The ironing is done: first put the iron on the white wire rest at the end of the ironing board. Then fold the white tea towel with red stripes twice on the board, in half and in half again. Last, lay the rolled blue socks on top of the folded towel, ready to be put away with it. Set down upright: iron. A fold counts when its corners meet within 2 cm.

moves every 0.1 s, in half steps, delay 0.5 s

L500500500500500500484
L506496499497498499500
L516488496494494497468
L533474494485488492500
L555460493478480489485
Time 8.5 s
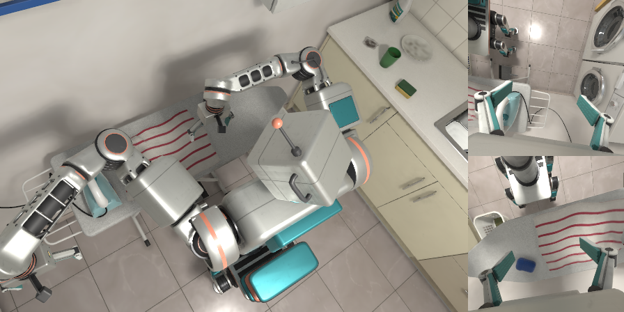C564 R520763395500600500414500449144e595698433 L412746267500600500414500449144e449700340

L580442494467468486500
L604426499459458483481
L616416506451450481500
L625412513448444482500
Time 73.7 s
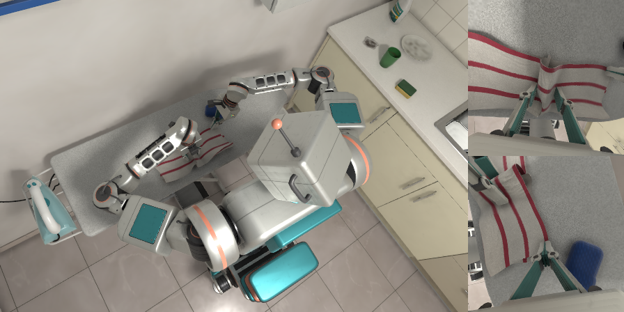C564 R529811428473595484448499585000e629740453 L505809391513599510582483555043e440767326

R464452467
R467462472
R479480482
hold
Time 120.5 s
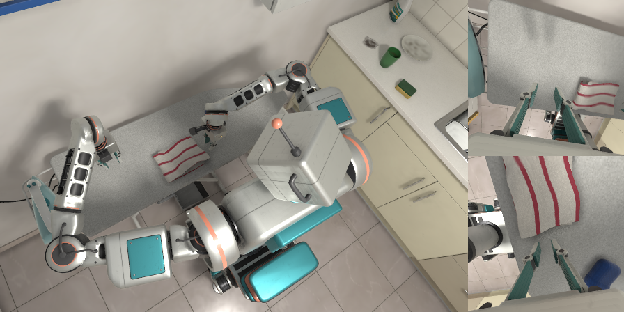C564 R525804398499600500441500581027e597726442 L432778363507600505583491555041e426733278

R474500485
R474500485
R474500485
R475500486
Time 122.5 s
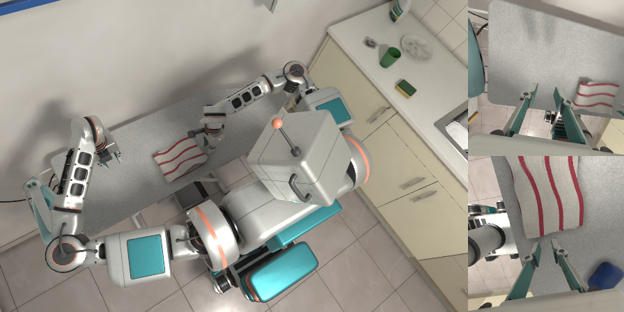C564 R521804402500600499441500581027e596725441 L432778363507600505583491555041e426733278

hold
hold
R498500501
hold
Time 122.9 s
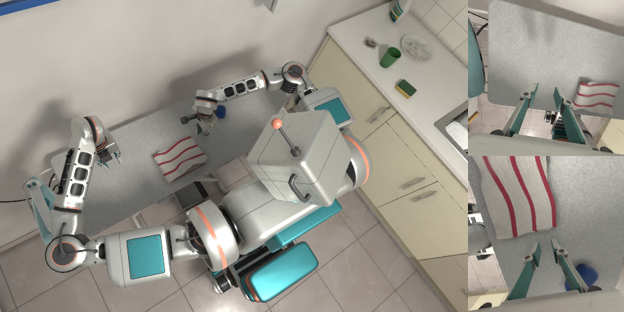C564 R512804416501600499438501579027e592726439 L432778363507600505583491555041e426733278

hold
R487512498504500503500
R478524493505500504500
R476532493
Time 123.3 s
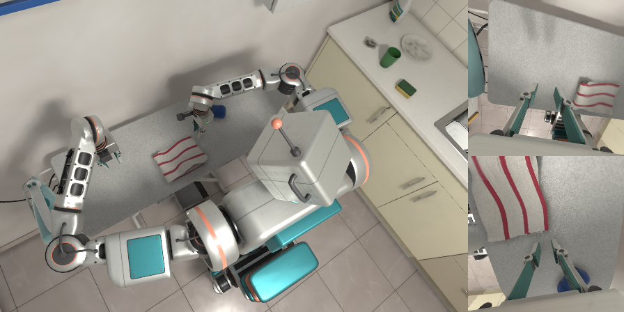C564 R510805417500600499438501578027e591726438 L432778363507600505583491555041e426733278

R481532494
R489526497 L500500500
R494524497
R495516498
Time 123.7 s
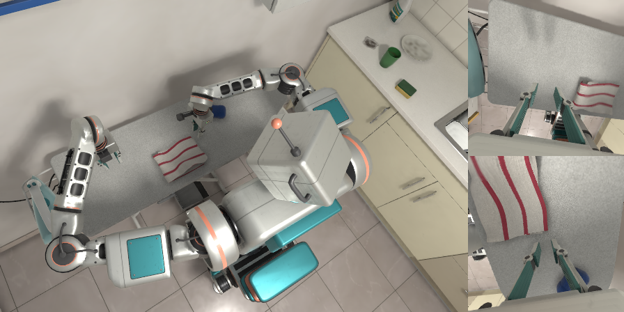C564 R509806417499600501438499578027e590727438 L432778363507600505583491555041e426733278

R494510501
R493508504
R489508506
R488508507
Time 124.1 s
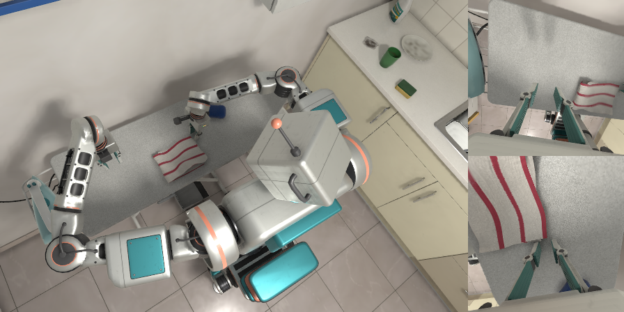C564 R507811416498600501438498578027e588730437 L432778363507600505583491555041e426733278

R485508506
R487508505
R488506504503500501500
R490504503
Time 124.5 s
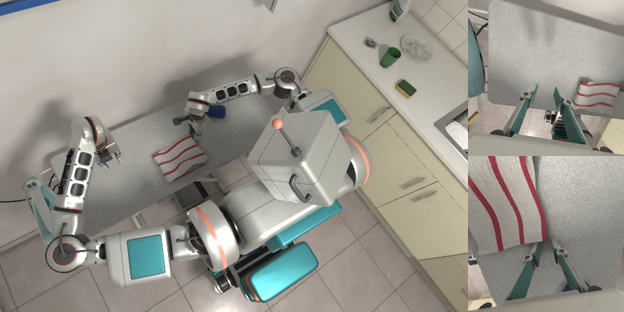C564 R506811416499600501438498578027e587730436 L432778363507600505583491555041e426733278

R493500504
R497494504
R504484507503500501507
R513466516
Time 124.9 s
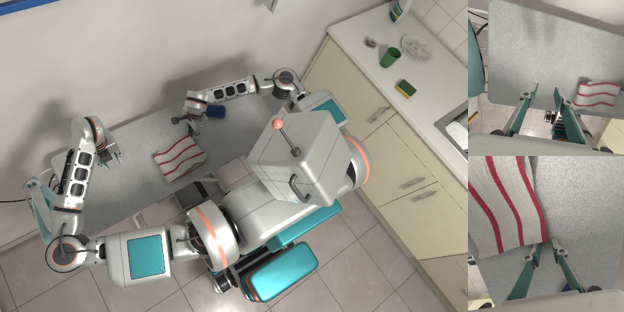C564 R504811417499600501438499578027e586731435 L432778363507600505583491555041e426733278

R521450523
R517458520
R512474514
hold
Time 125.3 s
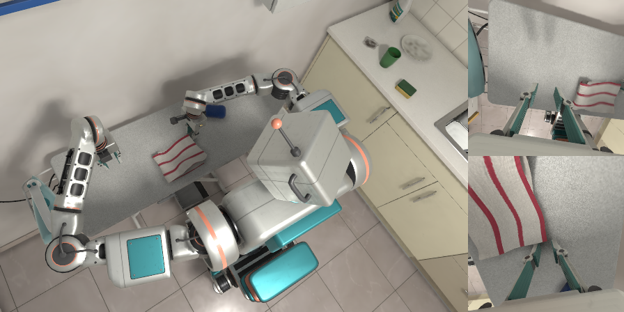C564 R504810417498600502438498578029e586730435 L432778363507600505583491555041e426734278

hold
hold
hold
hold
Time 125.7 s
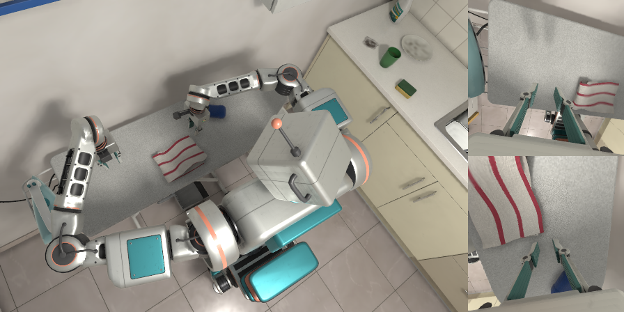C564 R506804420498600502438497578034e589726437 L432778363507600505583491555041e426733278

hold
R508484507500508500507
R517466518497516499519
R531444533497526499500
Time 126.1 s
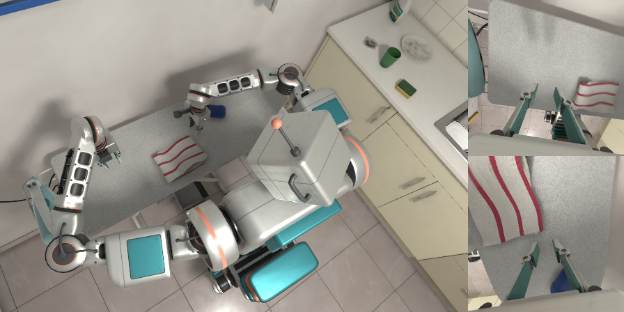C564 R506803420498600502438497578034e589725437 L432778363507600505583491555041e426733278

R543436547497534499521
R552442559497542499500
R554456568499546498509
R558476576499548498500
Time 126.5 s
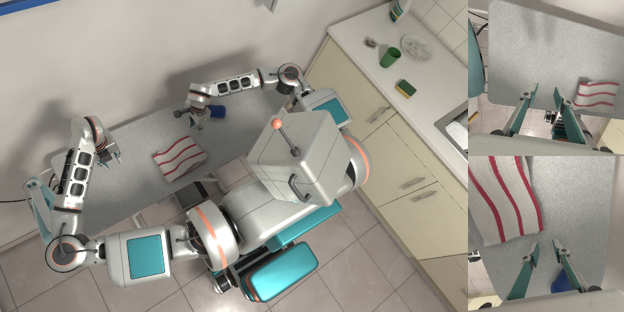C564 R508800422498600502441497581053e590724437 L432778363507600505583491555041e426733278

R560490579499548498508
R560498579497548499500e563510530
R558502576497546499503
R547502563497538499500
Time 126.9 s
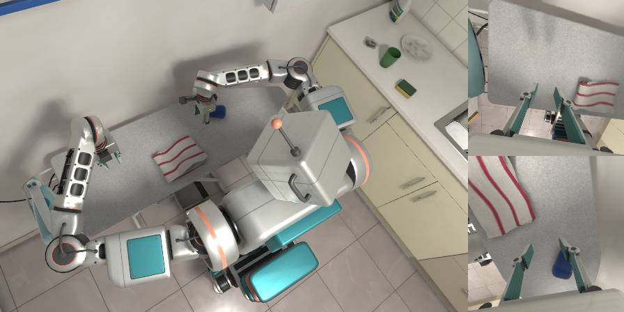C564 R516792431499600501461499592074e598719442 L432778363507600505583491555041e426733278

R534502547499528498500
R521500527
R509500513502508499500
hold
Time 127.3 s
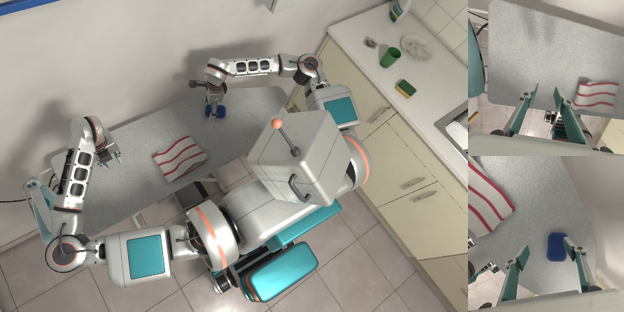C564 R524791442499600500483500599086e608719446 L432778363507600505583491555041e426733278

hold
R500500500
hold
hold
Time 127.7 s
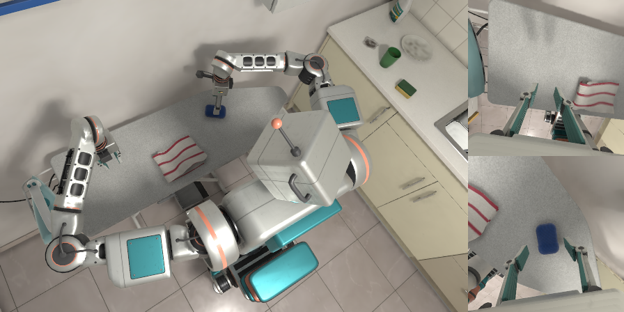C564 R528791448500600500495500600086e613720448 L432778363507600505583491555041e426733278

R504514500500502500500
R508528502500506500500
R513552502500508500500
R514566504500508500497
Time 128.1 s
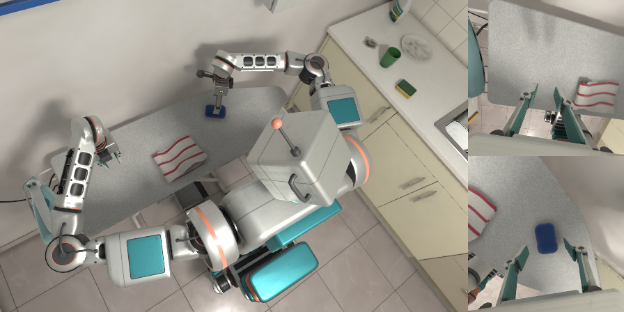C564 R528791448500600500496500600086e613720448 L432778363507600505583491555041e426733278

R510576502
R505574502500504500496
R502564499
R500548500500500500473
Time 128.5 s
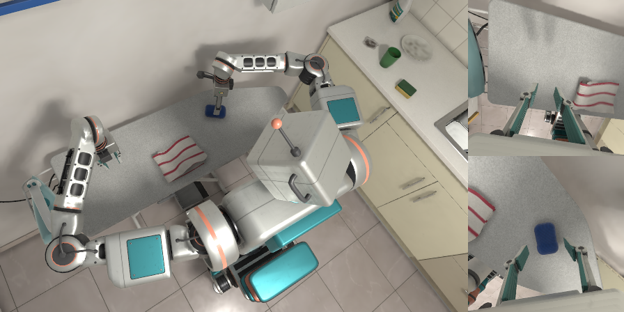C564 R530796448500600500499500600086e613722449 L432778363507600505583491555041e426733278

R500528500
R500514500500500500473
hold
R500504500500500500492
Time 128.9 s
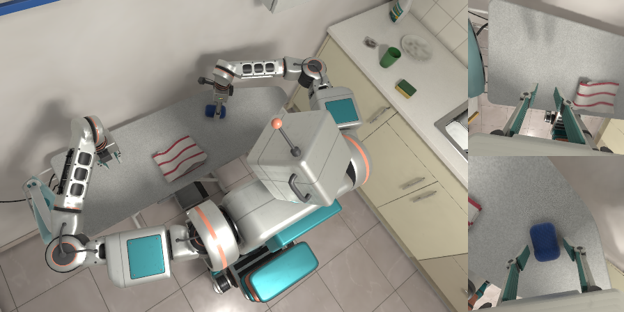C564 R531807449500600500501500600078e614729449 L432778363507600505583491555041e426733278

hold
hold
hold
hold
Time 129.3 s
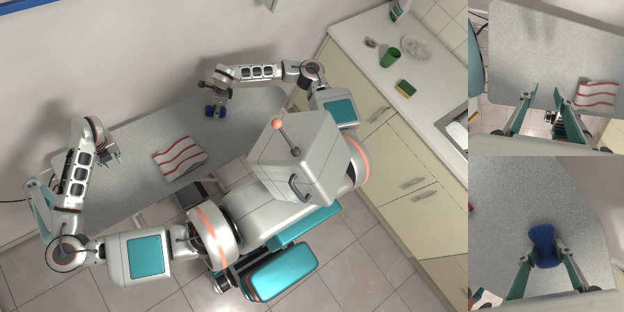C564 R530809449500600500501500600038e614731449 L432778363507600505583491555041e426733278

hold
R501486502
R500466500
R499434498
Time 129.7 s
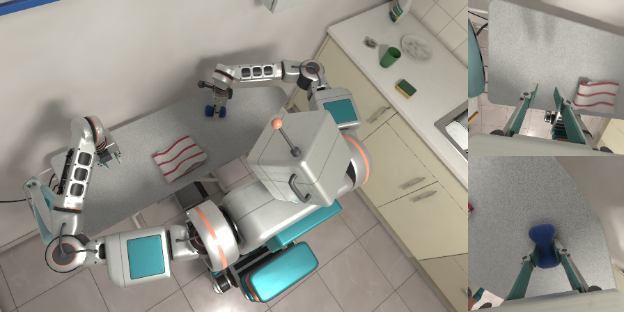C564 R530809449500600500500500600035e614731449 L432778363507600505583491555041e426733278

R495412491500498500500
R482408466500494500500
R467424438500488500500
R450452409499482498500
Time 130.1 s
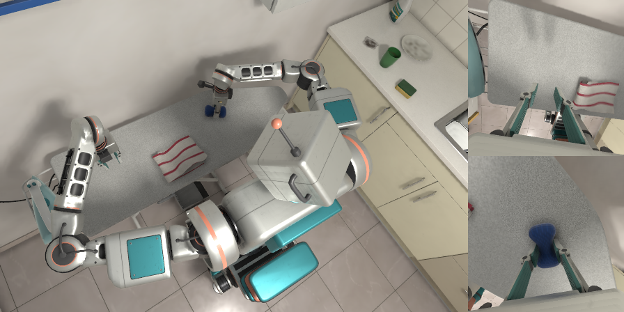C564 R530807449500600500500500600035e614730449 L432778363507600505583491555041e426733278

R441476393499480498500
R435492383499478498500
R434496379498476501500
R433498377498476501500e419508459
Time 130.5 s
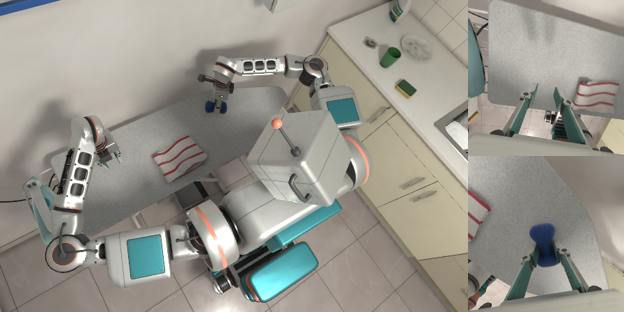C564 R527794443500600500497500600035e612722448 L432778363507600505583491555041e426733278

R433498377498476501500
R434502379500478500500
R434502379501476502500
R434502379501476502500
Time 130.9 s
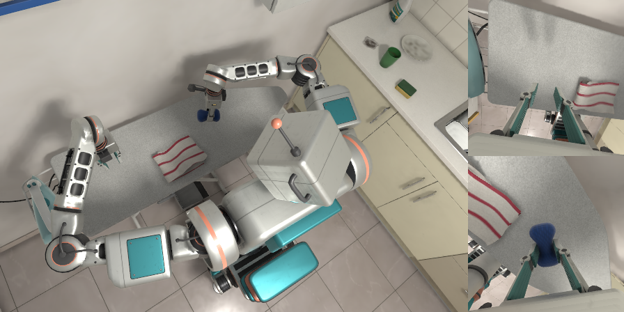C564 R517792425501600500484500599035e601719443 L432778363507600505583491555041e426733278

R435506383499478503500
R444522398498480501500
R454544418498484501500
R469560446
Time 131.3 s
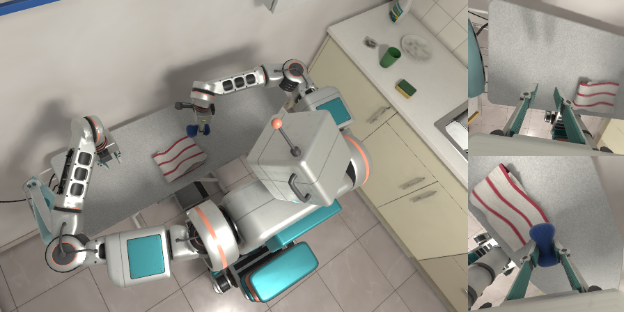C564 R508792408501600500474500596035e587720435 L432778363507600505583491555041e426733278

R484568470
R493564488
R498556496
R500538500
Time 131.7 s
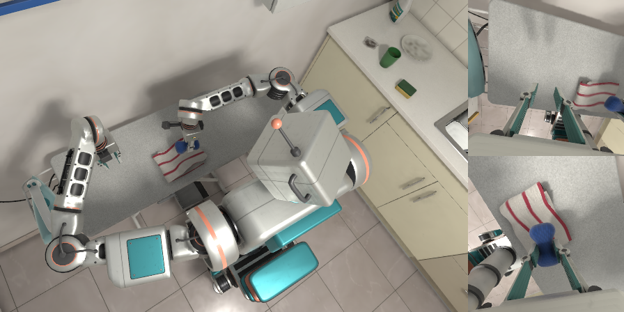C564 R498796390501600500462500592035e576722425 L432778363507600505583491555041e426733278

hold
R500506500
hold
hold
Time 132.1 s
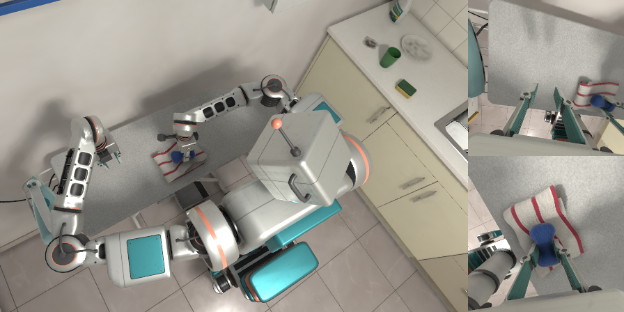C564 R497806387500600500461500592035e572728422 L432778363507600505583491555041e426733278

hold
R500500500500500500507
R500498500500500500533
R500496500
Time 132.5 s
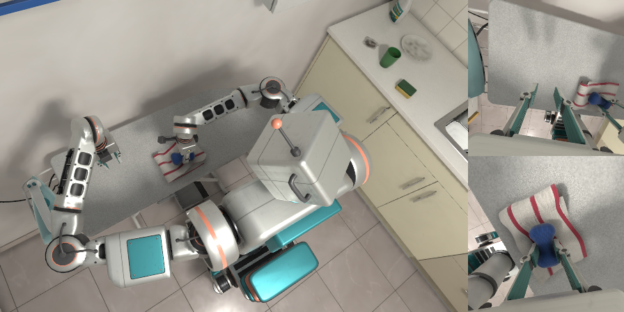C564 R497807387500600500461500592035e572730423 L432778363507600505583491555041e426733278

R500492500500500500540
R500488500500498500522
R500482500500498500503
R500472500
